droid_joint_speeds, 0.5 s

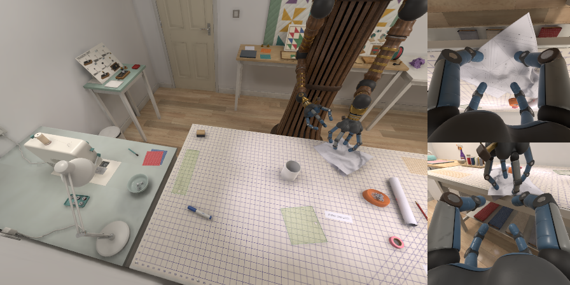R joints 6 -37 -9 106 105 -30 17, 455 -42 920, 85 51 -14, 28 -65 -70, 84, tips 0 -52 179, 52 0 179, 0 52 179, -52 0 179. L joints -11 11 -15 99 -6 -92 -21, 659 27 933, 34 0 -94, -66 72 -24, 96, tips 0 58 179, 58 0 179, 0 -57 179, -57 0 179. Torso joints 547. Base. Camera 1531 -564 1811, -62 -18 -76, -24 97 -4

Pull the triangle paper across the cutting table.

[0.00, 0.00, 0.00, 0.00, 0.00, 0.00, 0.00, 0.57, 0.000, 0.000, 0.000, 0.000, 0.000, 0.000, 0.000, 0.000, 0.000, 0.000, 0.000, 0.000, 0.00, 0.00, 0.00, -0.01, 0.00, 0.00, -0.01, 0.47, 0.000, 0.000, 0.000, 0.002, -0.001, -0.002, 0.000, 0.000, 0.000, 0.000, 0.000, 0.000, 0.000, 0.000, 0.000, 0.000]
